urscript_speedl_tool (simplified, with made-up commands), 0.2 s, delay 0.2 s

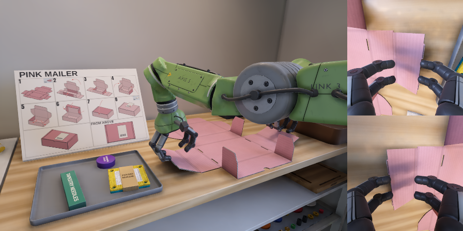R 440 316 843, -21 97 -11, -86 -24 -46, 44, tips 18 -35 131, 18 26 129, -18 26 129, -18 -34 131. L 20 316 622, 20 97 11, -86 23 -46, 47, tips 18 36 132, 18 -27 130, -18 -27 130, -18 35 131. Base. Camera 353, 1 29 96, 100 -3 0

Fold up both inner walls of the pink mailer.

right: speedl(in_tool([0.000, 0.072, -0.039, -0.27, -0.01, 0.00]), a=5)
right: rq_move(168)
right: set_thumb([0.000, -0.006, 0.001])
right: set_index([0.000, 0.000, 0.000])
right: set_middle([0.000, 0.000, 0.000])
right: set_ring([0.000, -0.005, 0.002])
left: speedl(in_tool([0.003, -0.074, -0.038, 0.27, 0.00, 0.00]), a=5)
left: rq_move(175)
left: set_thumb([0.000, 0.006, 0.004])
left: set_index([0.000, -0.010, 0.006])
left: set_middle([0.000, -0.010, 0.006])
left: set_ring([0.000, 0.011, 0.004])
set_base([0.000, 0.000, 0.00])
